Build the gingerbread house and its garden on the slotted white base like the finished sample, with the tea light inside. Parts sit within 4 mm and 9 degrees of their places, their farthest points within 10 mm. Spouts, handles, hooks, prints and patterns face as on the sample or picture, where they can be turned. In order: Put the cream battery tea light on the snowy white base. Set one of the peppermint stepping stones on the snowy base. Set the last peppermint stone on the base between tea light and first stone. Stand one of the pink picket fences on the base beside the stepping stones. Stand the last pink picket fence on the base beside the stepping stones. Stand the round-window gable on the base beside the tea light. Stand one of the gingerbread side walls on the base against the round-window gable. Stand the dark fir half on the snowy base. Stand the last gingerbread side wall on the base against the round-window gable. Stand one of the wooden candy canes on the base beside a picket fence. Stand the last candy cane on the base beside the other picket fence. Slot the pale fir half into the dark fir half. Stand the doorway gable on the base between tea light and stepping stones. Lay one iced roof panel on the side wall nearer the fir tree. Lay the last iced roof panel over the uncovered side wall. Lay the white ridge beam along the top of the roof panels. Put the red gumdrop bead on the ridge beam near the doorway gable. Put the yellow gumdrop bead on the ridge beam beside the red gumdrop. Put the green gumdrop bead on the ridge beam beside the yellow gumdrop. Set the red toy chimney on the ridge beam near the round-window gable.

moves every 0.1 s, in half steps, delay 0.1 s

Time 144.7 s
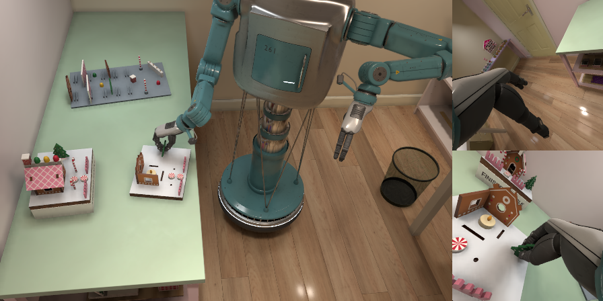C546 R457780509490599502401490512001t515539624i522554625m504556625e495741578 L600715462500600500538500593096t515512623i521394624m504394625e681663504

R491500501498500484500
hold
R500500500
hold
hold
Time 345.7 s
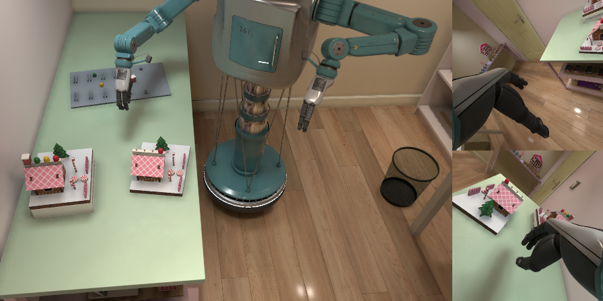C546 R416760549500600492485492401028t515525624i524569626m507569626e439723642 L577715491500600500539500592096t515512623i521394624m504394625e658662532

R436520591504522500500
R436518591504522500500
R436520591503522499500
R436520591504522500500
R437520589504522500500
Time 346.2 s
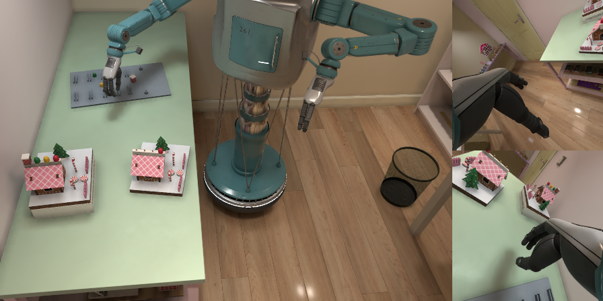C546 R399765573500600495466495406028t515525624i524569626m507569626e442719659 L577715491500600500539500592096t515512623i521394624m504394625e658663532

R439520590504520500500
R438520592504522500500
R436520591504522500500
R438522587504520500500
R443524581504518501500
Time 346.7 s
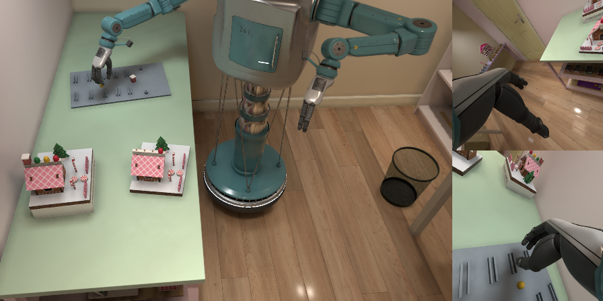C546 R383770598500600498448499415028t515525624i524569626m507569626e446716668 L577715491500600500539500592096t515512623i521394624m504394625e658663532

R451528569502516501500
R469530546502512501500
R485530522
R495518507502502501500
hold
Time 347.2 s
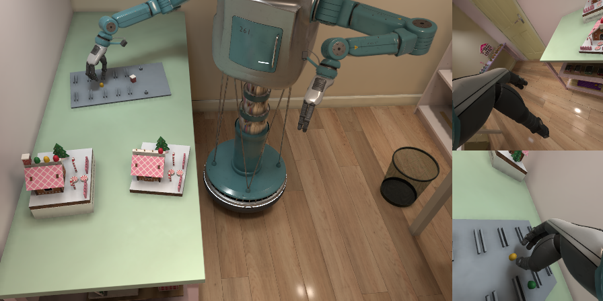C546 R374777611500600500440500420028t515525624i524569626m507569626e446716668 L577715491500600500539500592096t515512623i521394624m504394625e658663532

hold
R503512499
R503524499
R503534499
R503540499
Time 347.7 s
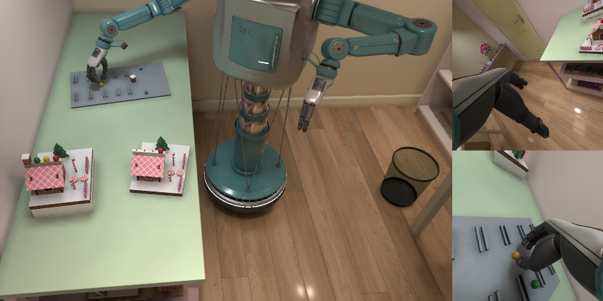C546 R374780611500600500439500420028t515525624i524569626m507569626e447717667 L577715491500600500539500592096t515512623i521394624m504394625e658663532

R500536500
R500526500
R500512500
hold
hold
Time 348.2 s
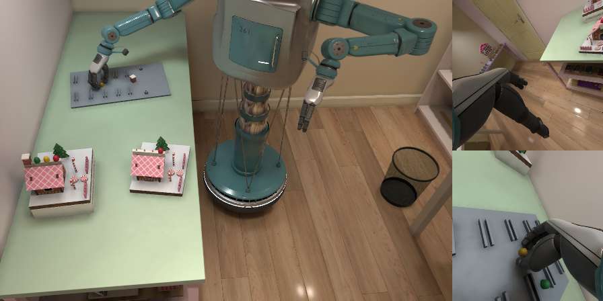C546 R374788611500600500439500420028t515525624i524569626m507569626e447720664 L577715491500600500539500592096t515512623i521394624m504394625e658663532

Rt500503500i500496500m500497500
Rt500505500i500494500m500494500
Rt500505500i500494500
Rt500505500i500494500m500494500
Rt500504500i500495500m500495500
Rt500504500
Rt500502499m499498499
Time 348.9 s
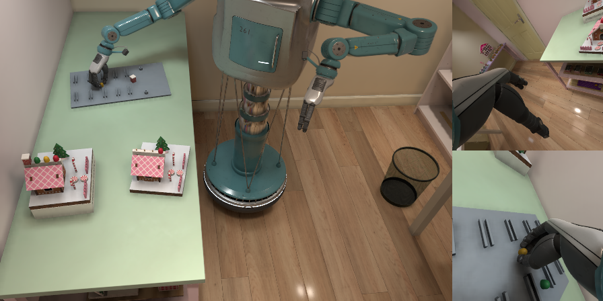C546 R374787611500600500439500420015t515531624i524561626m507561626e447720664 L577715491500600500539500592096t515512623i521394624m504394625e658663532

Rt500506498i499496498m499497498
Rt501510497i499494498m499495498
Rt501511497
Rt501508498
Rt501506498m500498499
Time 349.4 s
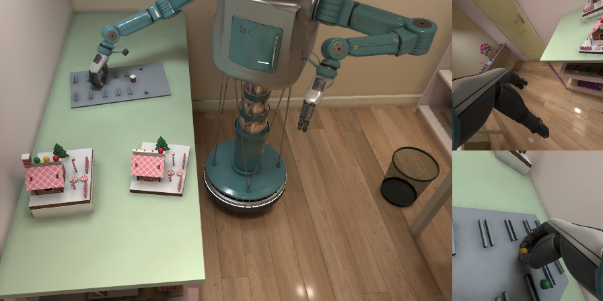C546 R374787611500600500439500420009t515534624i524558625m506558625e447720664 L577715491500600500539500592096t515512623i521394624m504394625e658663532

hold
hold
R500486500
R500470500
R500464500
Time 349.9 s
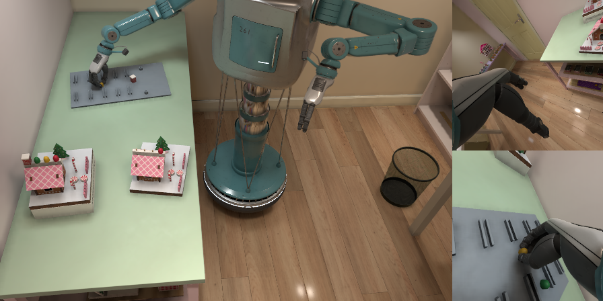C546 R374786611500600500439500420009t515534624i524558625m506558625e447719665 L577715491500600500539500592096t515512623i521394624m504394625e658663532

R500468500
R500480500499498497500
hold
R498500499500500500500
hold
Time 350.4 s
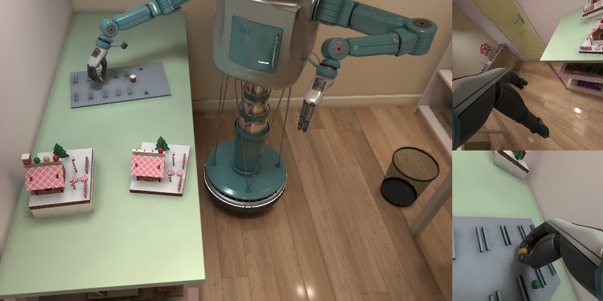C546 R374780611500600500440500420009t515534624i524558625m506558625e446717667 L577715491500600500539500592096t515512623i521394624m504394625e658663532

hold
R510496487
R520492471
R531488454500498500500
R540484436498496499500
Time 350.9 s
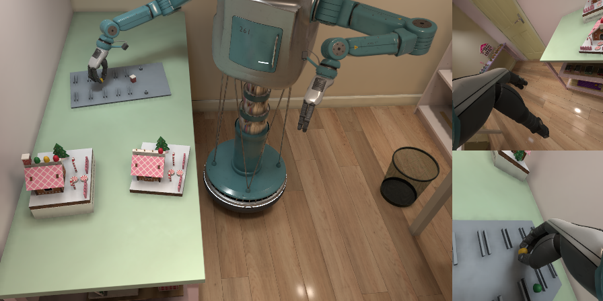C546 R375780609500600500440500420009t515534624i524558625m506558625e447717667 L577715491500600500539500592096t515512623i521394624m504394625e658663532

R548480422498494499500
R553478414497496501500
R556476412497496501500t501508498i498494498
R556476412498496499500t501509498m500497499
R556476412498496499500i498493498e502526458
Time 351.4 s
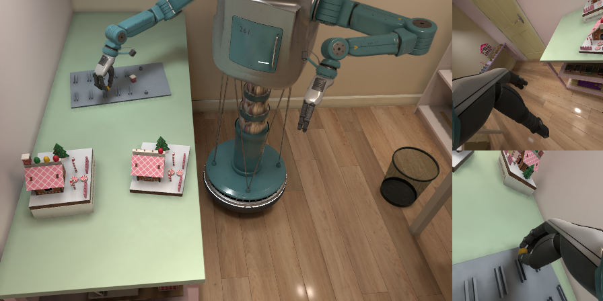C546 R389774587500600499443499418009t515534624i524558625m506558625e448721663 L577715491500600500539500592096t515512623i521394624m504394625e658663532

R557478411498496499500t501509497
R557478411498494499500
R556478412497494501500
R556478412497496501500
R556476412498496499500
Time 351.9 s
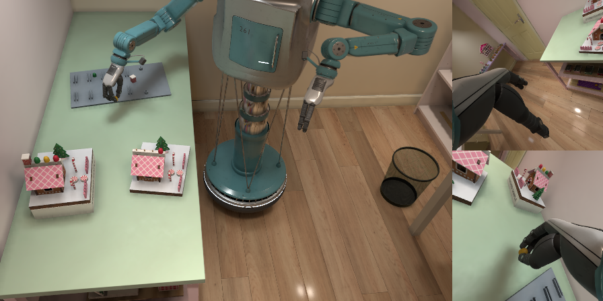C546 R403768564499600498446498416008t514534624i524558626m506558625e447727650 L577715491500600500539500592096t515512623i521394624m504394625e658663532

R557476411498494499500
R557476411
R556478412498496499500
R556478412498496499500
R556478412497494501500
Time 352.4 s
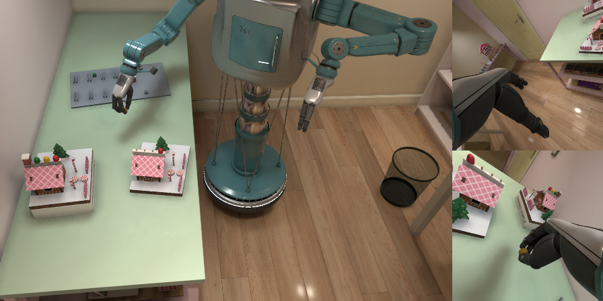C546 R417762542499600497449497414008t514534623i524558626m506558625e448732631 L577715491500600500539500592096t515512623i521394624m504394625e658663532

R556476412
R556476412497496501500
R556478412496496499500
R556478412496494499500
R556478412
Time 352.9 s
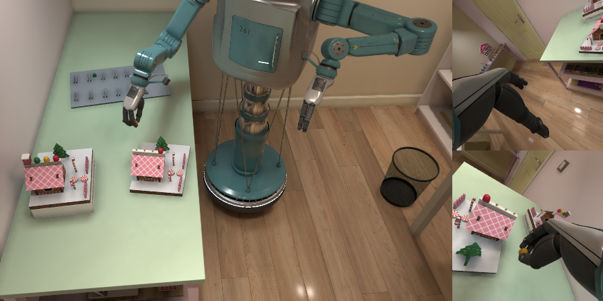C546 R433756516499600495453495412008t514534623i524558626m506558625e453732609 L577715491500600500539500592096t515512623i521394624m504394625e658663532

R553478414497496501500
R552480417497496501500
R550488423497496501500e516468438
R543496433498496499500e501464449
R528508457e495476470
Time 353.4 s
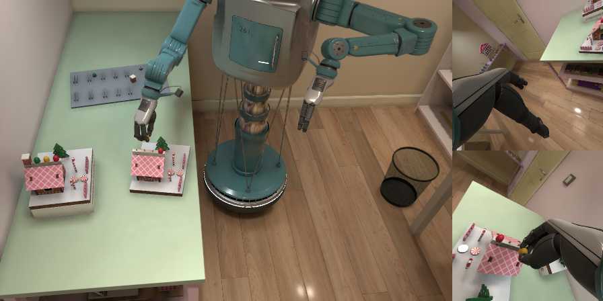C546 R447751493499600493457494410008t514534623i524558626m506558625e459726588 L577715491500600500539500592096t515512623i521394624m504394625e658662532

R513518479e495490490
R502516494
hold
hold
R500500500t503509498i498493497
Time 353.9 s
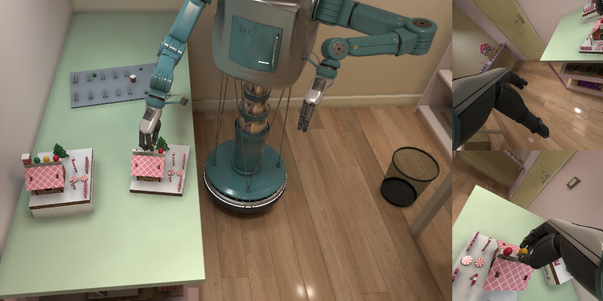C546 R450753487500600493457493410008t514534623i524558626m506558625e458722584 L577715491500600500539500592096t515512623i521394624m504394625e658663532

hold
R502502501499500502500
R504506500496500505500t502506498i499495498m501499499
R504508500494500504500
R502508501m500499500
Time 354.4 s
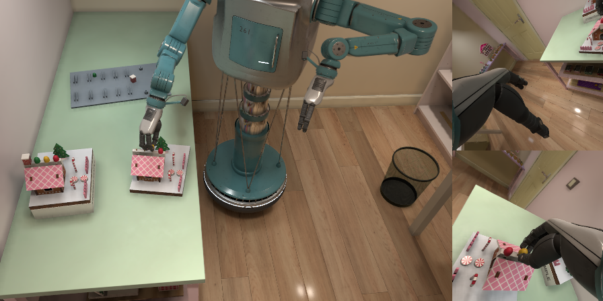C546 R451754487498600491457491410009t515534624i523558625m506558625e459723585 L577715491500600500539500592096t515512623i521394624m504394625e658663532

R499508502m500499500
R498506499
R500506500
R500506500
hold
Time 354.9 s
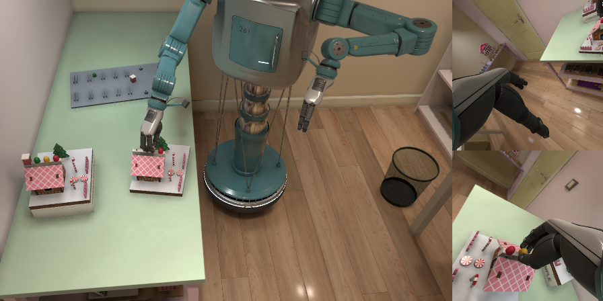C546 R451756487498599490458490410010t515534624i523558625m506558625e459724586 L577715491500600500539500592096t515512623i521394624m504394625e658663532

R500502500
hold
hold
R501502498503500503500
R501506498506502507500e495488490
R501506498
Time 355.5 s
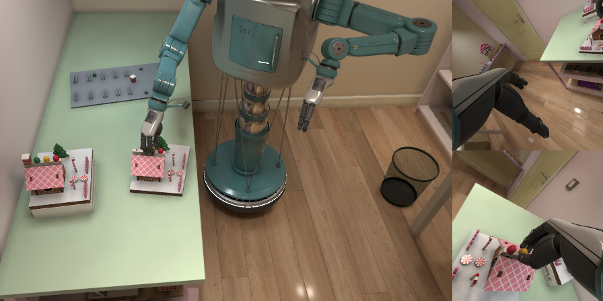C546 R451757487497600491458490410010t515534624i523558625m506558625e459724585 L577715491500600500539500592096t515512623i521394624m504394625e658663532

R498506499e488492497
R500506500
hold
R500502500502500501500
Rt501508498i499494498m500497499
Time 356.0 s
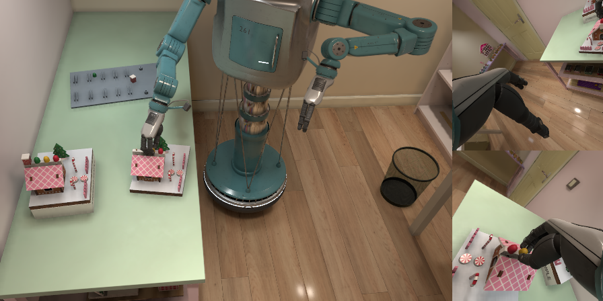C546 R451758487495600492457491410009t515534624i523558625m506558625e458722585 L577715491500600500539500592096t515512623i521394624m504394625e658663532

Rt502509498i499493498
Rt501504499i500497499m500498499
R500500500t500499500i499500500m500501500
Ri499501500
R501500498t500498500i499502500m500502500
Rt500498500i500502500m500503500
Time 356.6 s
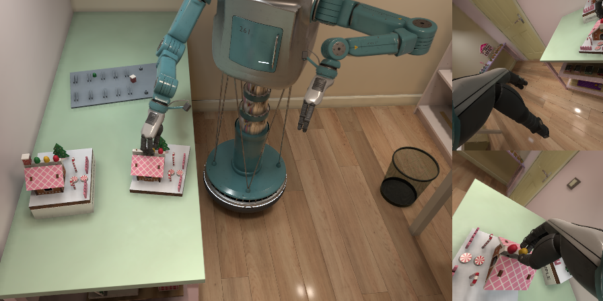C546 R451758487494600493457491410012t515532624i523559625m506559625e458722584 L577715491500600500539500592096t515512623i521394624m504394625e658663532

Rt500497500i500503500m500503500
Rt500493500i500508500m500508500
Rt501495500i501507500
hold
Rt500499500
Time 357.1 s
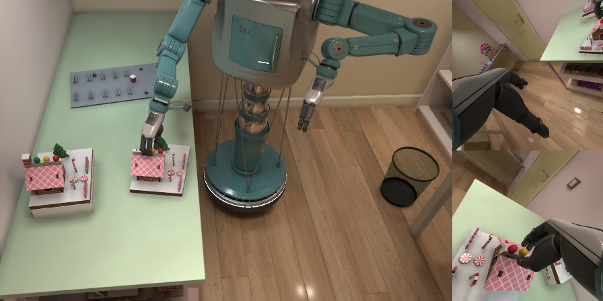C546 R451758487494600493457491410025t515526624i523567625m506567625e458722584 L577715491500600500539500592096t515512623i521394624m504394625e658663532

Ri500501500m500501500
hold
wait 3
R499484502t500499500
R496466505500502500500
R485458522498510499500
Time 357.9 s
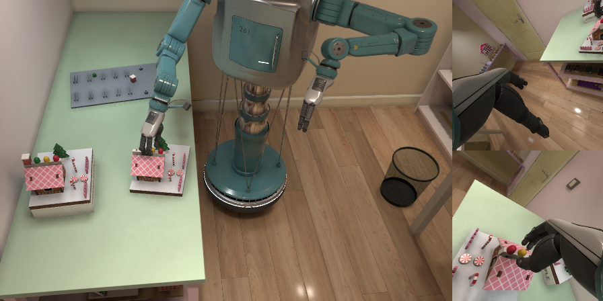C546 R451755487494600493457491410029t515525624i524569625m507569625e457722584 L577715491500600500539500592096t515512623i521394624m504394625e658663532

R472464543498522499500
R461482560500532500500
R457498567501536498500
R454510572501538498500
R452514573501540498500
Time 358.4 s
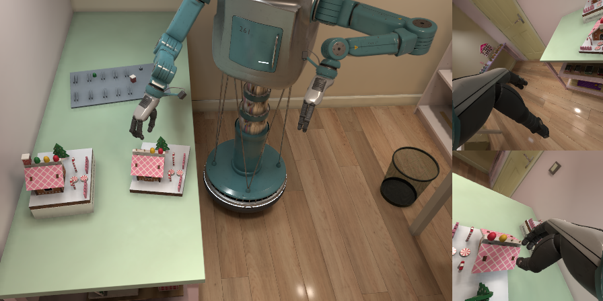C546 R442750500494600493437491423029t515525624i524569625m507569625e454725591 L577715491500600500539500592096t515512623i521394624m504394625e658663532

R452514573501540498500
R452514573501538498500e488514547
R454514574500538500500e488512547
R451514575500540500500
R452514573501540498500
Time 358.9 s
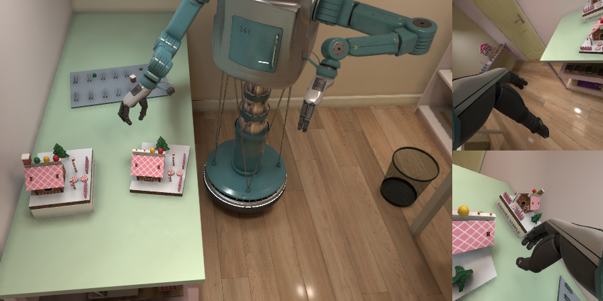C546 R430754521493600495413492451029t515525624i524569625m507569625e452730604 L577715491500600500539500592096t515512623i521394624m504394625e658662532

R454514574501540498500
R454514574501540498500
R451514575501538498500
R452512573501538498500
R452514573501540498500
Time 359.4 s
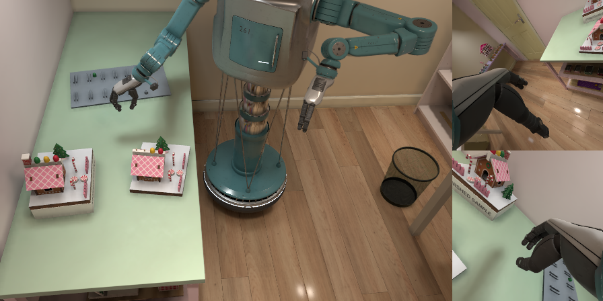C546 R418757539494600497402493481029t515525624i524569625m507569625e451733615 L577715491500600500539500592096t515512623i521394624m504394625e658662532

R452514573500540500500e493502534
R452514573500540500500
R454512574501538498500
R454512574501538498500
R451514575500540500500
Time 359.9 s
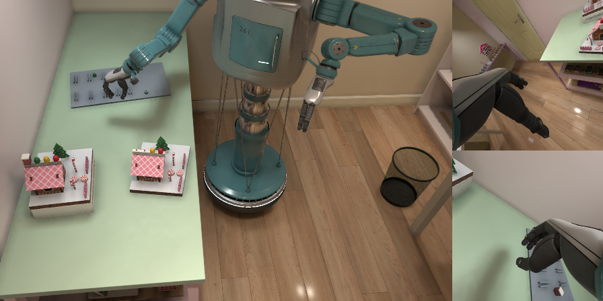C546 R406760559495600499402495518029t515525624i524569625m507569625e450734623 L577715491500600500539500592096t515512623i521394624m504394625e658663532

R451514575500540500500
R452512573501538498500
R452514573501538498500
R452514573499540497500e492494516
R454514574500540500500e488492515
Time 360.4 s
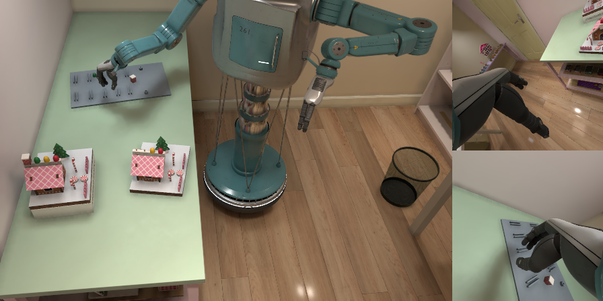C546 R392764581496600500416497554029t515525624i524569625m507569625e450734629 L577715491500600500539500592096t515512623i521394624m504394625e658663532

R452512573500540500500
R451512575501538498500
R452512573501538498500
R452514573500538500500
R452512573500540500500
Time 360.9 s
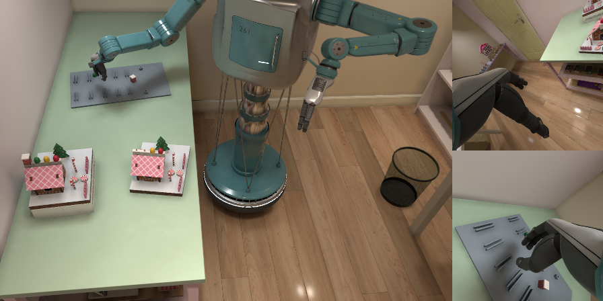C546 R379768601498600501441498581029t515525624i524569625m507569625e447731631 L577715491500600500539500592096t515512623i521394624m504394625e658663532

R453512576500540500500
R454514574501538498500
R452514573501538498500
R455518566500536500500
R462522558500530500500
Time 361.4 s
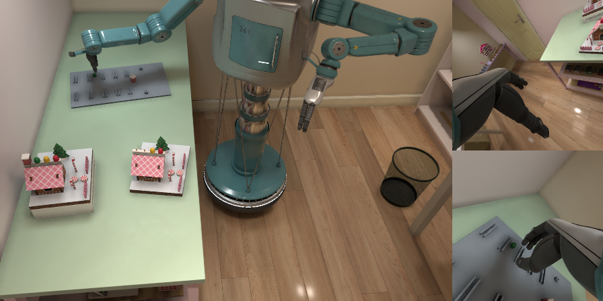C546 R367772621500600501473499596029t515525624i524569625m507569625e440726630 L577715491500600500539500592096t515512623i521394624m504394625e658663532

R476528540500520500500
R487528521500510500500
R495518507
R500506500
hold
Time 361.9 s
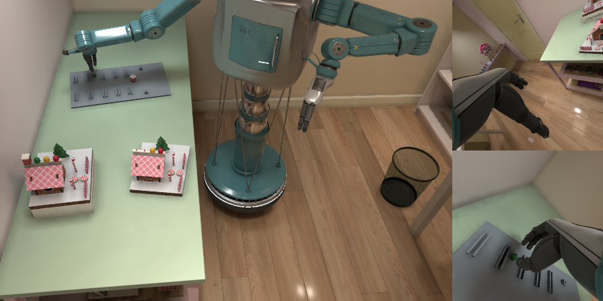C546 R362777628501600500486500599029t515525624i524569625m507569625e434720627 L577715491500600500539500592096t515512623i521394624m504394625e658663532

hold
hold
R500512500499502502500
R502524501
R502536501
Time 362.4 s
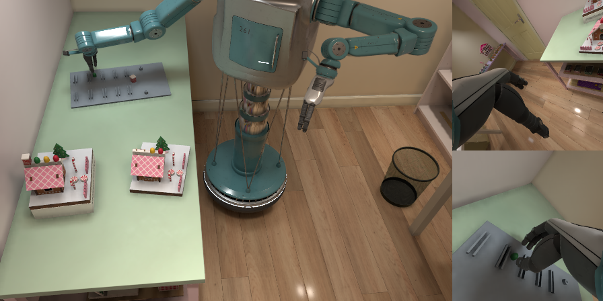C546 R362779628500600500487500599029t515525624i524569625m507569625e435721627 L577715491500600500539500592096t515512623i521394624m504394625e658663532

R500542500
R500536500
R500526500
hold
R500504500
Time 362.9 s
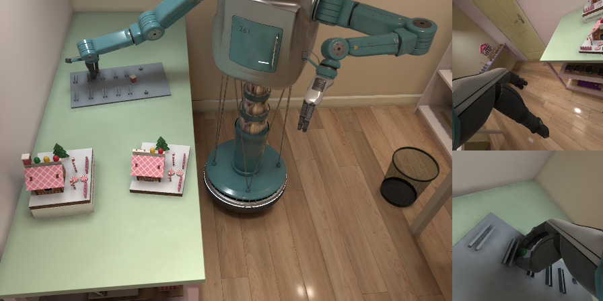C546 R363788628500600500487500599029t515525624i524569625m507569625e434720623 L577715491500600500539500592096t515512623i521394624m504394625e658663532

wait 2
R500490500
R500476500
R500466500
R500464500
R500468500
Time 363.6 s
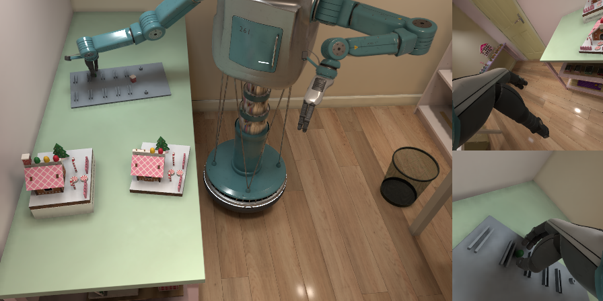C546 R363784628499600500487500599029t515525624i524569625m507569625e435721625 L577715491500600500539500592096t515512623i521394624m504394625e658663532

R500474500
R500484500
hold
hold
hold
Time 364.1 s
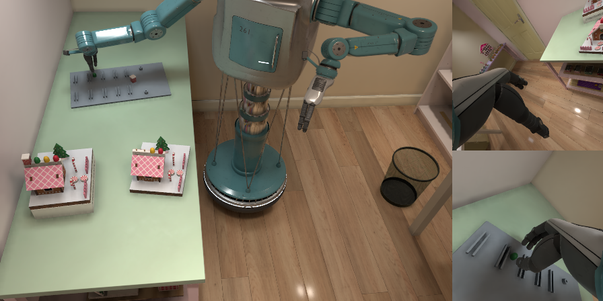C546 R363778628500600500487500599029t515525624i524569625m507569625e435721627 L577715491500600500539500592096t515512623i521394624m504394625e658663532

R500500500500496500500i500499500
R500500500500490500500t501504500i500497500m500498500
R500500500500486500500t500501500i500498500
R498500499500484500500t500502500m500499500
R498500499500486500500t501506499i500497499m500497499e503502519
R500500500499488497500t500500501i500499500m500499500
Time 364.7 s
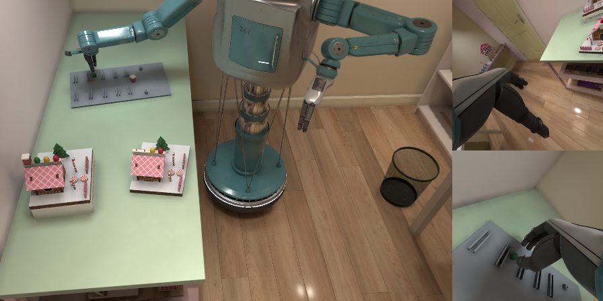C546 R362778628500600500478500597025t515527624i524566625m506567625e437723629 L577715491500600500539500592096t515512623i521394624m504394625e658663532

R499500502i500501500
R500502500500498500500m500501501
R500500500t500499500
hold
hold
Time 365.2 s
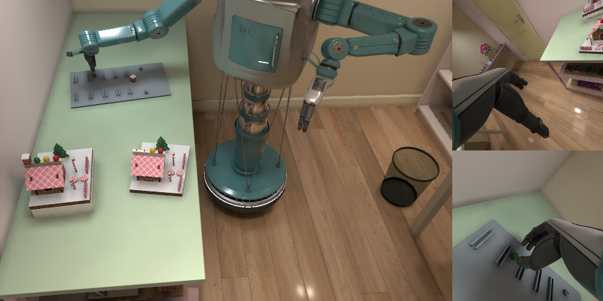C546 R362778628500600500472500596025t515527625i524567625m507567626e437723631 L577715491500600500539500592096t515512623i521394624m504394625e658662532

R500510500500502500500
R502522501
R502534501
R500540500499500502500
R500534500
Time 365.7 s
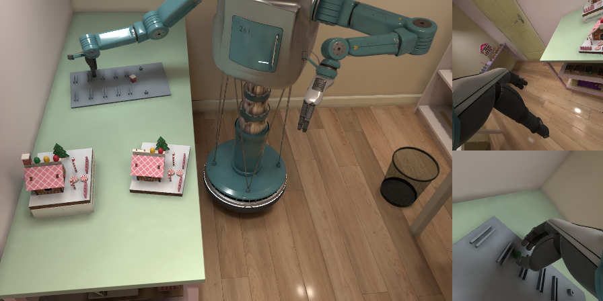C546 R363783628500600500473500596025t515527624i524567625m507567626e437723630 L577715491500600500539500592096t515512623i521394624m504394625e658662532

R500524500
R500514500
hold
hold
Rt500503500i500498500m500497500
Rt500505500i500496500m500494500
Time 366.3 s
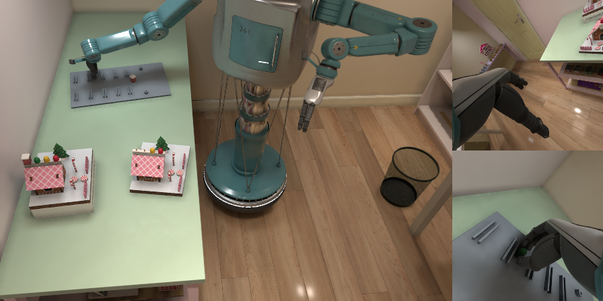C546 R363788628499600500473500596025t515527624i524567625m506567626e437723628 L577715491500600500539500592096t515512623i521394624m504394625e658662532

Rt500505500i500496500
Rt500505500i500495500m500494500
Rt500505500i500495500
Rt500502499i500499500m500498499
Rt500506498i500498499m500496498
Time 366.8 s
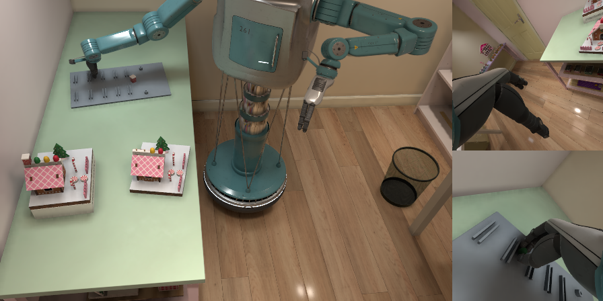C546 R363788628499600500473500596012t515533625i524561626m507560626e437723628 L577715491500600500539500592096t515512623i521394624m504394625e658662532

Rt501510497i499496499m500495498
Rt501511497i499495498m500495498
Ri499495498
Rt501510497i499494498m499495498
hold
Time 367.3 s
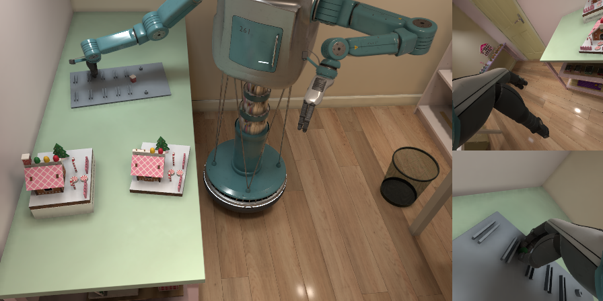C546 R363788628500600500473500596009t515535624i524560625m507558625e437723628 L577715491500600500539500592096t515512623i521394624m504394625e658662532

hold
R500484500
R500468500
R499464502
R500468500
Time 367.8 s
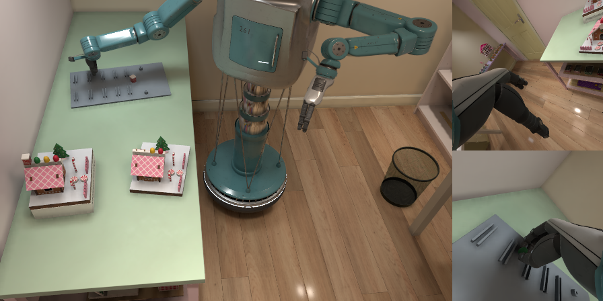C546 R363784628499600500473500596008t515535624i524560625m506557625e438723630 L577715491500600500539500592096t515512623i521394624m504394625e658662532

R500480500
hold
hold
hold
R507498488500494500500
R515494474500488500500
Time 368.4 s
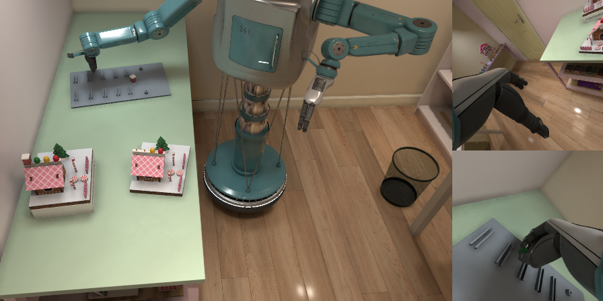C546 R363780628500600500473500596008t515535624i524560625m506557625e438723631 L577715491500600500539500592096t515512623i521394624m504394625e658662532

R526492456502480501500
R533488442501472503500
R542484433501466503500
R544484427501464503500
R547484424501462503500
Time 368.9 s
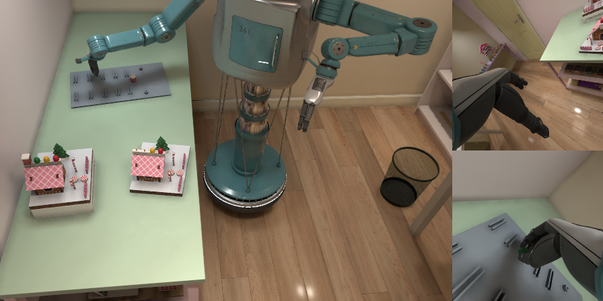C546 R370777616498600500454499589008t515535624i524560625m506557625e444729633 L577715491500600500539500592096t515512623i521394624m504394625e658662532

R545484423499462502500i499493498m500497499e520514508
R545484423500462500500e515510506
R545482423502462501500e511508500
R547482424501462503500
R547484424501462503500
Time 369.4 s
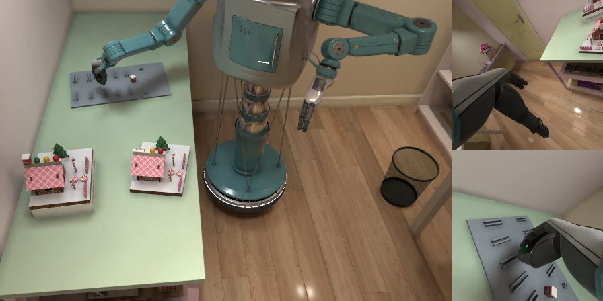C546 R382773595496600501426496567008t515535624i524560625m506558625e450733634 L577715491500600500539500592096t515512623i521394624m504394625e658663532

R545484423501462503500t501506499i498496499m501499500
R543482423499462502500
R545482423499462502500t501506498
R545484423499462502500i499495498m500498499
R545484423501462503500t501506498
